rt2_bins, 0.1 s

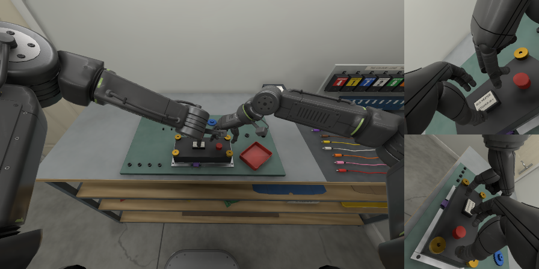R 483 -80 132, -1 0 -100, 19 98 0, 54, tips 13 10 105, 20 87 105, 5 66 105, -8 34 56, -18 33 50. L 492 11 127, 0 0 -100, -100 0 0, 44, tips 13 -11 105, 20 -68 105, 6 -68 105, -8 -34 56, -17 -33 50. Base. Head 0 49. Camera 133 -1 561, 66 0 -75, 0 -100 0

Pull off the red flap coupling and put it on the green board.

0 128 131 126 128 127 129 100 128 129 128 128 128 128 128 128 128 128 128 128 128 128 128 128 127 128 128 128 127 114 128 128 128 128 128 128 128 128 128 128 128 128 128 128 128 128 128 128 128 128
